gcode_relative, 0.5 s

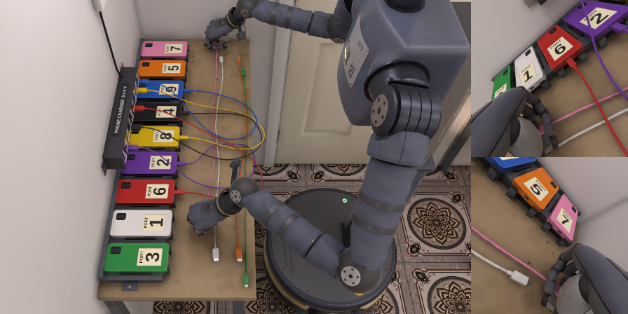R 456 -486 11, 0 -16 -99, 100 -1 0, 0, tips 17 41 106, 19 53 107, 7 43 64, -10 41 58, -21 41 52. L 474 219 10, 0 0 -100, -100 -2 0, 0, tips 18 -41 106, 19 -53 107, 7 -44 64, -10 -41 57, -22 -41 52. Base. Camera 393 793 1144, 0 -58 -82, -100 0 0

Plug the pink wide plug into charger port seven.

T1 G91 G1 X0.2 Y0.6 Z5.8
T1 M100 (thumb) -0.5 -5.1 3.6
T1 M100 (index) -1.0 4.5 3.6
T1 M100 (middle) 0.0 2.3 -1.2
T1 M100 (ring) -1.1 2.1 -1.3
T1 M100 (little) -0.3 0.9 -0.6
T2 G91 G1 X-0.1 Y-0.2 Z5.9
T2 M100 (thumb) -0.5 5.2 3.6
T2 M100 (index) -0.5 -3.9 3.6
T2 M100 (middle) 0.0 -1.0 -0.4
T2 M100 (ring) -0.5 -1.4 -1.5
T2 M100 (little) -0.3 -0.6 -1.3
